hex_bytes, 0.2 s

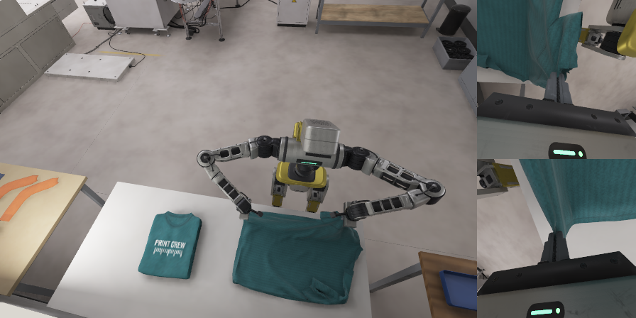R -31 1277 561, 5 97 26, -19 26 -95, 3. L 452 1169 470, 5 96 26, 19 -26 95, 3. Base. Camera 1391, -5 81 59, 100 6 0

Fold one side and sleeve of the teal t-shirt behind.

7FE89682988A802802FD57F66E782D7AD8007FEFFE800800800
